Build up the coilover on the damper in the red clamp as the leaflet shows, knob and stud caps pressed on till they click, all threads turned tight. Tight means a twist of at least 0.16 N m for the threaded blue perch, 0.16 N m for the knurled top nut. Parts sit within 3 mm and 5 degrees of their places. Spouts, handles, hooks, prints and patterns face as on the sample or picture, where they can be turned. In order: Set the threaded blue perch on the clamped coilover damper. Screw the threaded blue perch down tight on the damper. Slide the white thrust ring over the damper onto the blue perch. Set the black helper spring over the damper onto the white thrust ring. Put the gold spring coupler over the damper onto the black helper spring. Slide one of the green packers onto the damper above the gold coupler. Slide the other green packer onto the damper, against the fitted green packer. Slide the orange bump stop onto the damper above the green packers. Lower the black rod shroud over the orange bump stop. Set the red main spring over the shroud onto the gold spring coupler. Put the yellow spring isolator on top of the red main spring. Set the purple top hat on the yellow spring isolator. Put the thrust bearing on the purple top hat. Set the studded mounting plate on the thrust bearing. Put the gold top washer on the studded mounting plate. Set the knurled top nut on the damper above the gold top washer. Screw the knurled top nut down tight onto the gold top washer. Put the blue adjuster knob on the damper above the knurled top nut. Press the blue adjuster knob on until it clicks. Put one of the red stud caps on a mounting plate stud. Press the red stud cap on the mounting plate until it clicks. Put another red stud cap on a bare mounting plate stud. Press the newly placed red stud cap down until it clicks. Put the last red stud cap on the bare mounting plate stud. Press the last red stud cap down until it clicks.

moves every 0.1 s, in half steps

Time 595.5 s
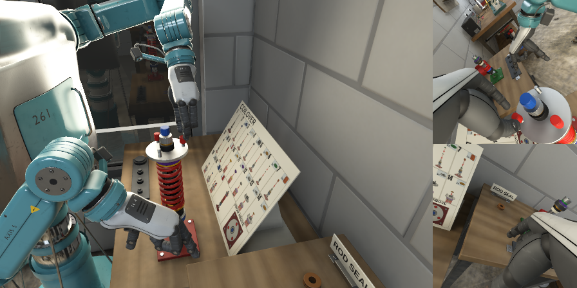C531 R476601332502599514599500484072t515488623i516605624m506544574e399602315 L481571385496600498460500592012t515472625i515434625m506456572e466512480

L498498500503500492500
L498500500502500496500
Lm500500501
hold
Lt500494500i501505500
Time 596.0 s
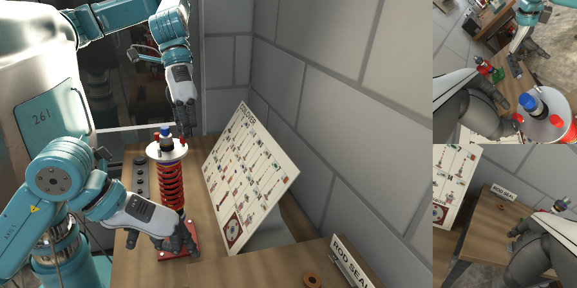C531 R476601332502599514599500484072t515488623i516605624m506544574e399602315 L481571385500600500460500592011t515472625i515434625m506457574e466511480

hold
Li500505500
Lt500495500i500505500
Lt500495500i500505500
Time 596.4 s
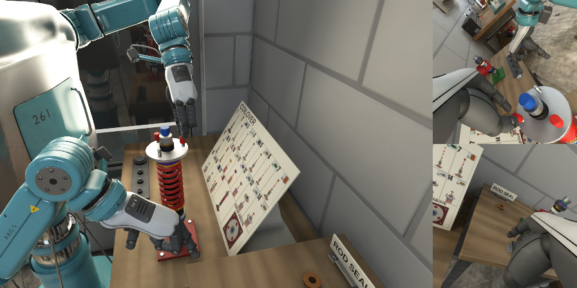C531 R476601332502599514599500484072t515488623i516605624m506544574e399602315 L481571385500600500460500592002t515466625i516440626m506457574e466511480

Lt500495500i501505500
Lt500495500i501505500
Lt500495500i501505500
Lt500498499i500503499
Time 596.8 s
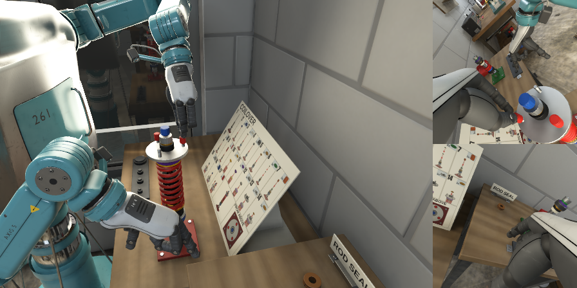C531 R476601332502599514599500484072t515488623i516605624m506544574e399602315 L481571385500600500460500592000t515460625i517446626m506457574e466511480

Lt500493498i501507498m500500499
Lt501488496i502511496m500500497
Lt500495499i501504499
Li500504499m500500497
Lm500500497
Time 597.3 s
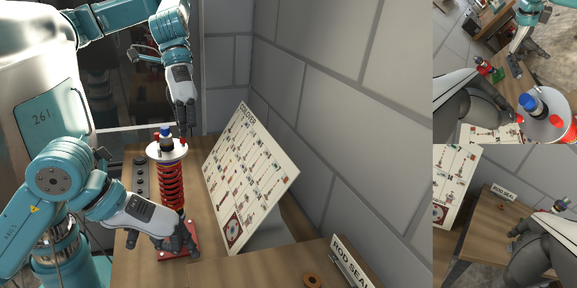C531 R476601332502599514599500484072t515488623i516605624m506544574e399602315 L481571385500600500460500592000t515458625i517447626m506457571e466511480

L500506502m500500497
L498512502
L498514502
L498514502t501494498i501506498
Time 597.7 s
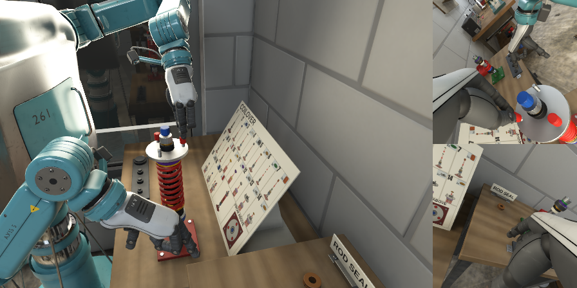C531 R476601332502599514599500484072t515488623i516605624m506544574e399602315 L481572386500600500460500592000t515458625i516447626m506456568e466512480

L500516500t501489496i502511496m500500499
L500522500t502486495i503515494m500500497
L500526502
L498528502m500500497
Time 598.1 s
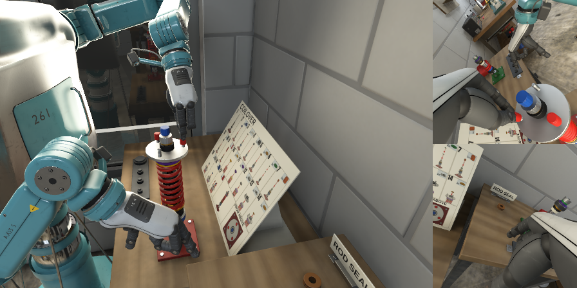C531 R476601333502599514599500484072t515488623i516605624m506544574e399602315 L481573386501600499460501592000t515457624i518448626m506456566e466512480

L498528502m500499498
L498524502
L498508502m500499498
L498488502
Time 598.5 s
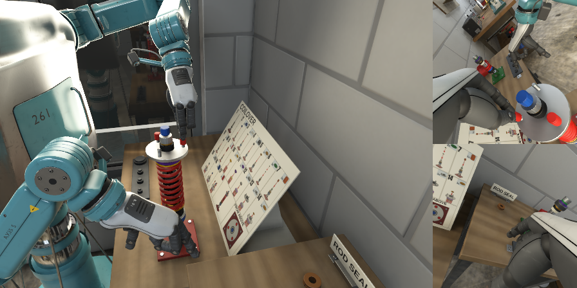C531 R476601332502599514599500484072t515488623i516605624m506544574e399602315 L481573386500600499460501592000t515457624i518448626m506455564e466512480

L498472500
L498460500
L500474500
L502490500
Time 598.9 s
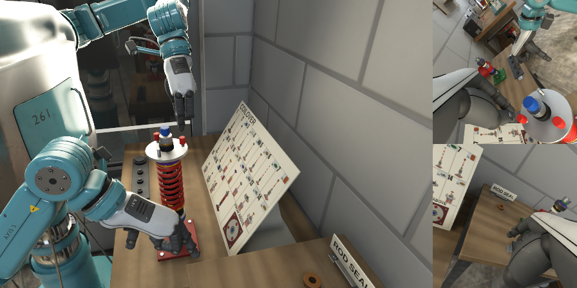C531 R476601332502599514599500484072t515488623i516605624m506544574e399602315 L481567386500600500460500592000t515457624i519448626m506455563e465510480

hold
hold
hold
L500476500t501490496i500511495m500500501e494482501
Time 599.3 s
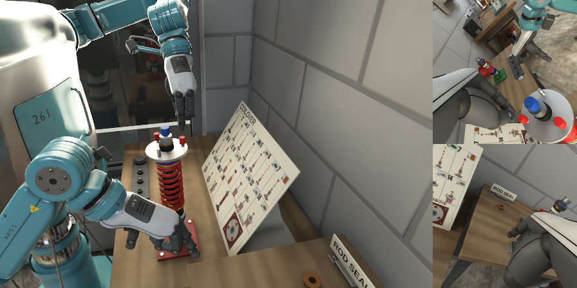C531 R476601332502599514599500484072t515488623i516605624m506544574e399602315 L481566386500600500460500592000t515457624i519448626m506455563e465510480

L498452504t501502498i500500498m500501505
L489444529500492500500t500514500i499487500m500502508
L481454563500480502500t500518500i498482501m500500506
L478474591498472502500m500500506
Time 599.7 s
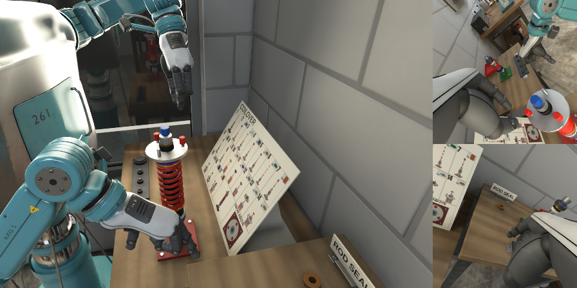C531 R476601332502599514599500485072t515488623i516605624m506544574e399602315 L478556395500600500452500588011t515471624i517434626m506456570e461504487

L482494607498466502500t500508500i498493500m500500505e444496593
L496508611500462502500
L512512609502462500500
L524516608502460500500
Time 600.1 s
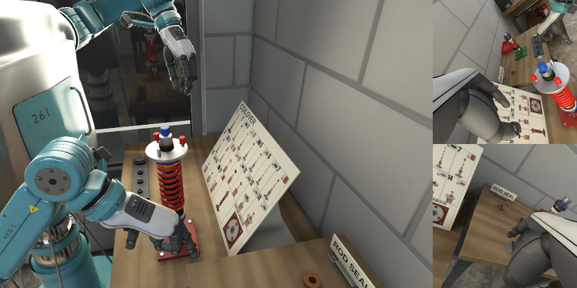C531 R476601332502599514599500485072t515488623i516605624m506544574e398601315 L478557418500600499430501571017t515476624i515431626m506457574e449506506

L530518607502460500500t500499500
L530520605502460500500
L530524603502460500500e445528546
L527534598502462500500
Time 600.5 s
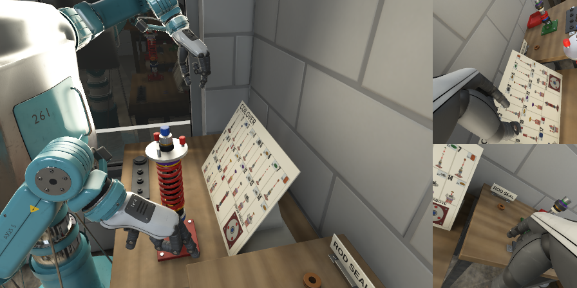C531 R476601332502599514599500485072t515488623i516605624m506544574e398601315 L484561437500600499414501551016t515475624i515431626m506457574e437514519

L525544594502462500500
L522562586502460500500
L519574580502460500500
L516586569502462500500
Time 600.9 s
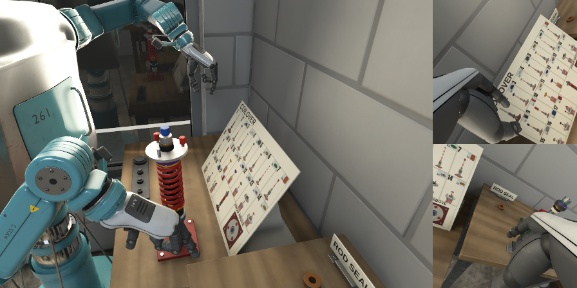C531 R476601332502599514599500484072t515488623i516605624m506544574e399602315 L489576458500600500402500521016t515475624i515431626m506457574e428523526

L510596557502464500500
L507604545502468500500
L506606540502470500500
L504608536500472500500e517522492
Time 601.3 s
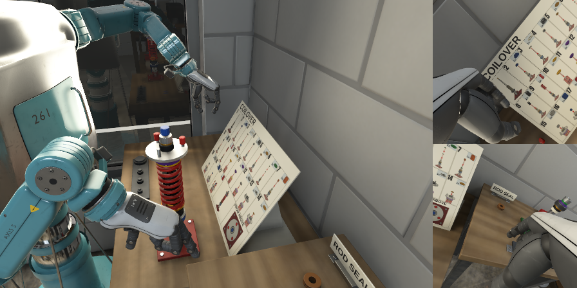C531 R476601332502599514599500484072t515488623i516605624m506544574e399601315 L491598468499600500400499497016t515475624i515431626m506457574e427529527

L504608534500472498500e523522489
L504608534500470498500e527532487
L504608534500470500500
L504604534500472500500
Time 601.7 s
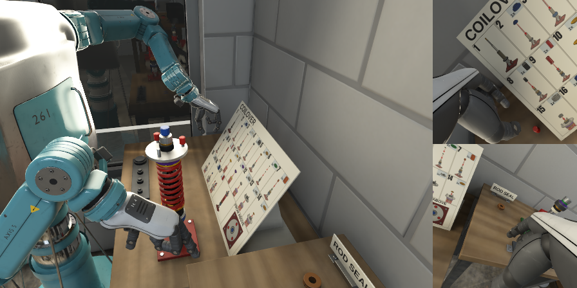C531 R476601332502599514599500484072t515488623i516605624m506544574e399602315 L492621475500600500403500476016t515475624i515431626m506457574e432536524

L502596532500474500500
L501576524500480498500
L502552516500486498500
L501526508500492500500
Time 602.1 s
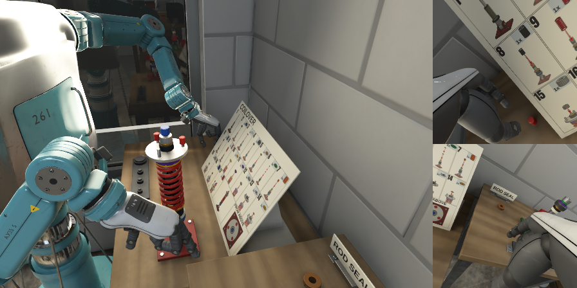C531 R476601332502599514599500484072t515488623i516605624m506544574e399602315 L492635480500600500407500464016t515475624i515431626m506457574e437542520

hold
L502500500
hold
L500500500
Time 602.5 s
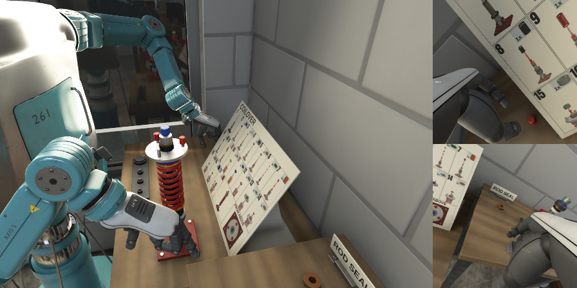C531 R476601332502599514599500484072t515488623i516605624m506544574e399602315 L492636480500600500407500463016t515475624i515431626m506457574e438543520

L502510498
L506530495e520510484
L507544493
L508548495
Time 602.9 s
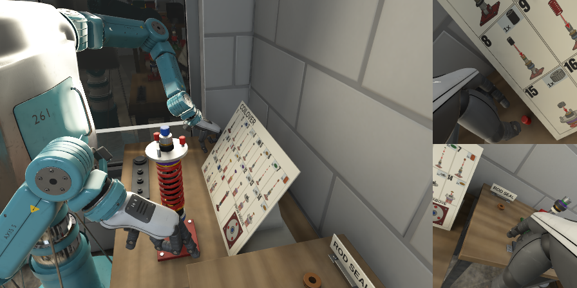C531 R476601332502599514599500484072t515488623i516605624m506544574e399602315 L493642479500600500407500463016t515475624i515431626m506457574e441545517

L504546496
L502540498
L502534498
L500530500
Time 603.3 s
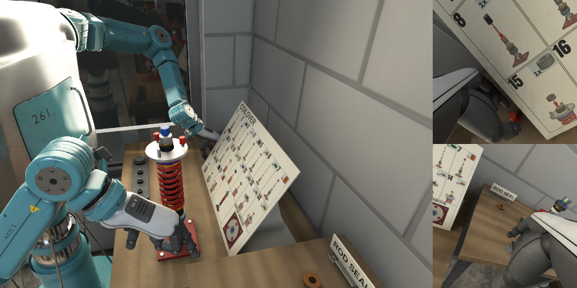C531 R476601332502599514599500484072t515488623i516605624m506544574e399602315 L494650478500600500407500463016t515475624i515431626m506457574e443550513

L498522500
L500510500
hold
hold
L500500500t500497500i499504500
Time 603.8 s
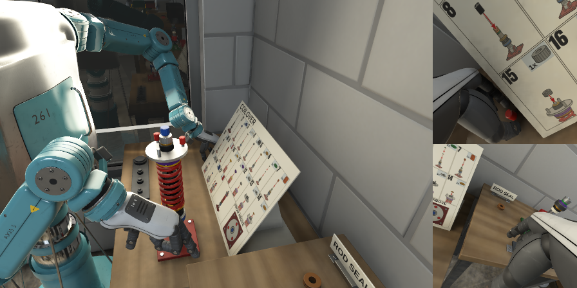C531 R476601332502599514599500484072t515488623i516605624m506544574e399602315 L494653478500600500407500463016t515475624i515431626m506457574e444552512

hold
Lt500497500i500505500
Lt500497500i500505500
Li501505500
